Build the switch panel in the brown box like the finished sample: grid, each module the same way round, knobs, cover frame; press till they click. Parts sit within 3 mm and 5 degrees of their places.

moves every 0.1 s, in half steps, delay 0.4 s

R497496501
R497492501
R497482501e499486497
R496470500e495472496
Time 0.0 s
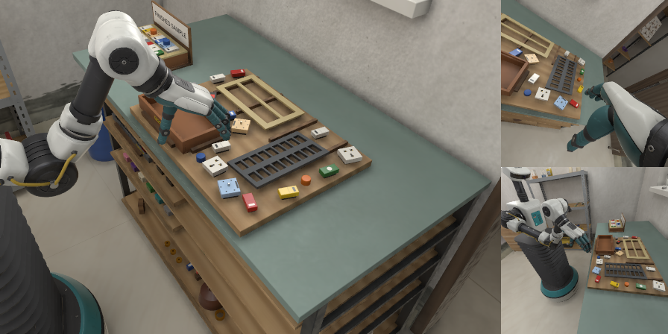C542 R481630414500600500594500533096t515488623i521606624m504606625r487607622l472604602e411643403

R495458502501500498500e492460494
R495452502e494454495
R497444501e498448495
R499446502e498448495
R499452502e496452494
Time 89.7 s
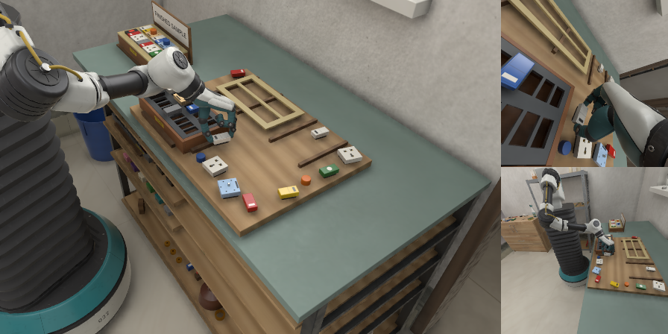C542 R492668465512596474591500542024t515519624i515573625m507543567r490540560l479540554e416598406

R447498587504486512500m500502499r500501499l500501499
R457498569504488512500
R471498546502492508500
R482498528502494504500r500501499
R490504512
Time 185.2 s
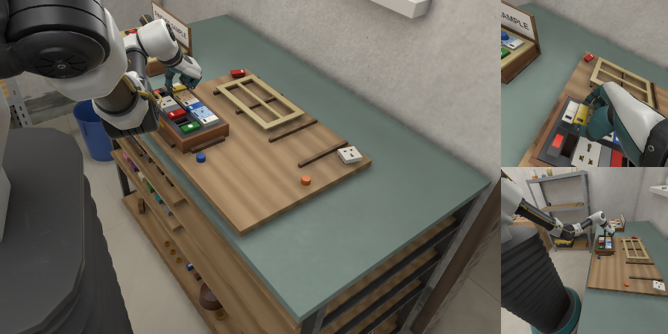C542 R460666513473595515581514557025t514519624i516573625m506545563r490543556l478542550e453614410

Ri500502500
Rm500499504r500499502l500499501
Rt501500500i499500500m500498507r500500504l501498505
R502484499500500497500m500498507r500499504l500498504
R504470502500502494500t500501500m500500506r500498506l501499506
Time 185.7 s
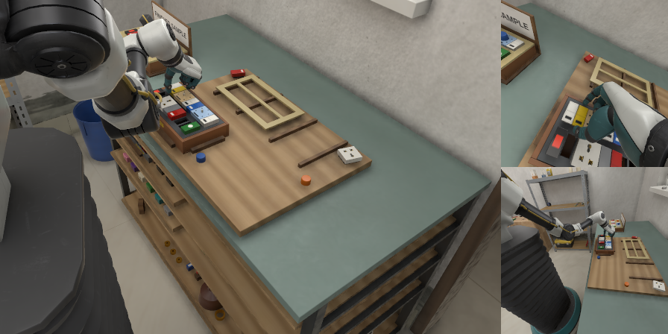C542 R460666513473595515581514557032t514514624i516578625m506545563r490543556l478542550e453614410

R510472505500502487500t500501500m500501505r500498505
R515486511499500483500r500499504l501500504
R517494514497500481500r500500502
R517496514497502481500r500500502
R511506507500502487500
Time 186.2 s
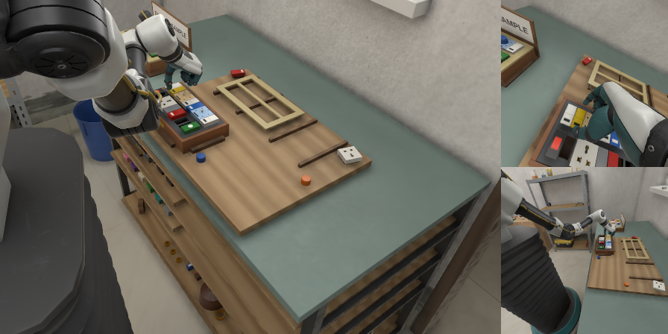C542 R462663514476596516582511556032t515514624i515578625m506543571r490541562l478539556e453614410

R503518500
R499526496
R499526496
R499530496
R498530494
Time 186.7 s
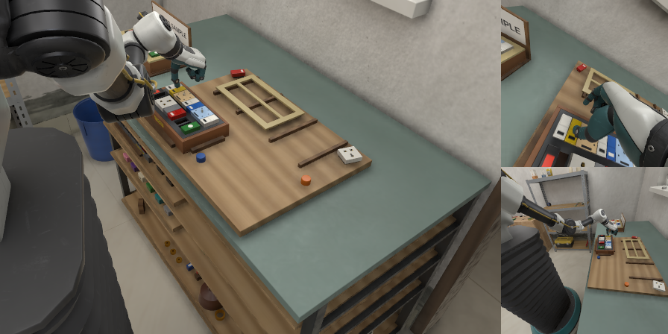C542 R466664517490599514583500556032t515515624i515578625m506544574r490540566l479539559e451609415

Rt502502500
hold
R499526493
R499492493t503503501
R498452494
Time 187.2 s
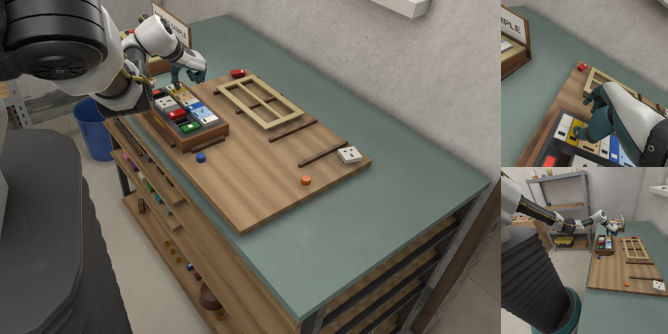C542 R466665518489598515583501556032t514514624i515578625m506544574r490540566l479539559e450608417

R496442498
R496464495t499499500
hold
hold
hold
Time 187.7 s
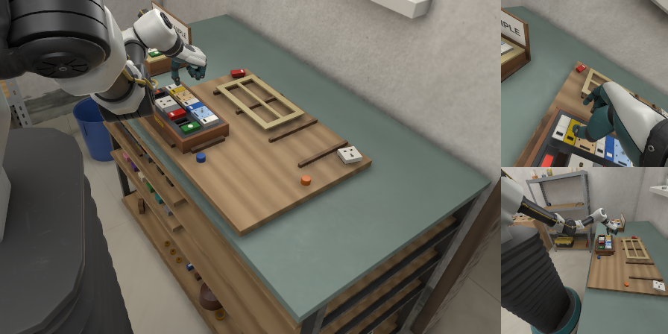C542 R466659518490598514583501556030t516516624i515578625m506544574r490540566l479539559e451609416

B503499504
B511498512
B520497522
B527497530
R495502507499500498500 B534496538
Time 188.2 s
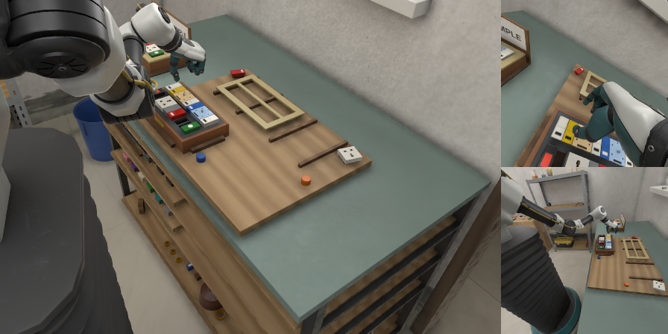C542 R466657517490599514583500556031t515515624i515578625m506544574r490540566l479539559e451610415

R495500504 B539495544
B542495547
B542495548
B541495547
B538495543
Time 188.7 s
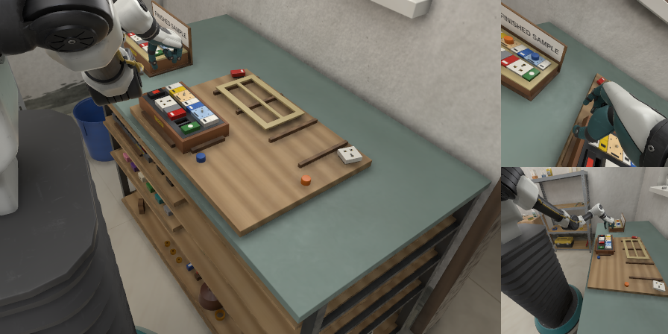C542 R445657535489599513576500564031t515515624i515578625m506544574r490540566l479539559e442610430

B533495537
B526496530
B519498522
B510499511
hold
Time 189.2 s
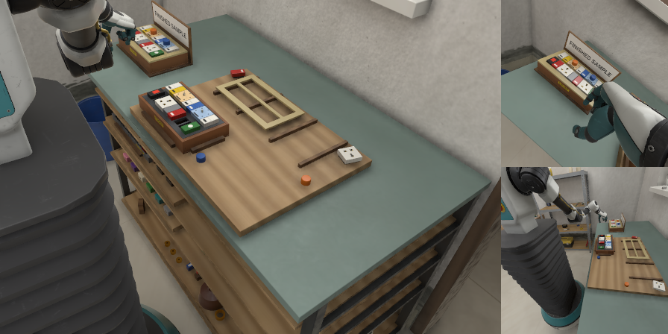C542 R406658561487599511564500577031t515515624i515578625m506544574r490540566l479539559e422610456

hold
hold
hold
hold
hold
